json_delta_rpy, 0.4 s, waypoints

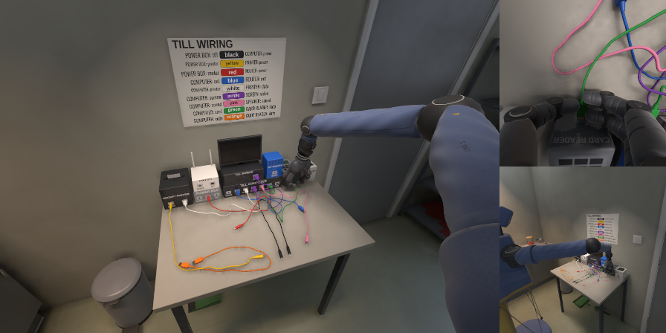R 902 -515 835, 15 6 -99, 0 100 6, 6, tips 0 -17 159, 15 8 162, -15 15 161. Base. Head -17 32. Camera 142 -34 1500, 81 -24 -54, -29 -96 0

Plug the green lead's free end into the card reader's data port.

{"arm": {"position": {"x": 9.8, "y": -0.5, "z": 0.3}, "grip": 0.00, "thumb": {"thumb_x": 0.0, "thumb_y": 16.0, "thumb_z": -10.0}, "index": {"index_x": 0.0, "index_y": -14.8, "index_z": -9.2}, "middle": {"middle_x": 0.0, "middle_y": -12.8, "middle_z": -7.0}}, "base": {"forward": 0.1, "left": 0.0, "turn_left": 0.0}}
